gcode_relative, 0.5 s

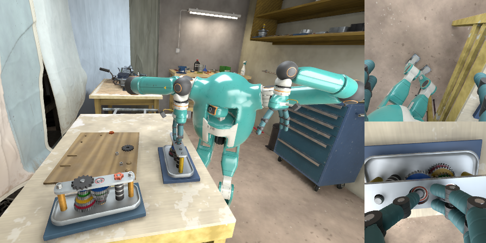R 449 -146 129, -4 -3 -100, -87 -48 5, 14, tips 0 -16 145, 12 15 146, -12 15 146. L 358 231 217, 0 1 -100, 69 -73 0, 126, tips 0 75 145, 12 -74 147, -12 -74 147. Base. Camera 1170 75 503, -90 -26 -36, -30 95 7

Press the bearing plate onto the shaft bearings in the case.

T1 G91 G1 X0.3 Y0.0 Z-11.0 A0.0 B0.2 C0.0 S14.0
